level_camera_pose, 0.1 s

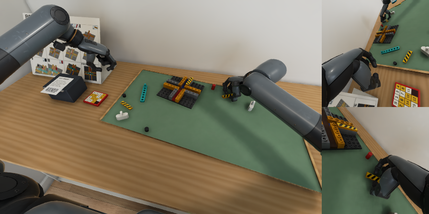R 319 448 486, 0 100 0, -5 0 100, 10, tips 17 28 108, 26 65 109, 6 43 74, -13 40 67. L -239 334 523, 0 100 1, -91 0 -41, 7, tips 17 -30 107, 25 -63 109, 6 -44 75, -13 -40 67. Base. Camera 458, 0 73 68, 100 0 0
R580612372500600500495500600010t500500500i500500500m500500500r500500500 L440583381500600501409500459007t500500500i500500500m500500500r500500500 B500500500

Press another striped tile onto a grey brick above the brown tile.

R580613372m500500499 Lm500501500
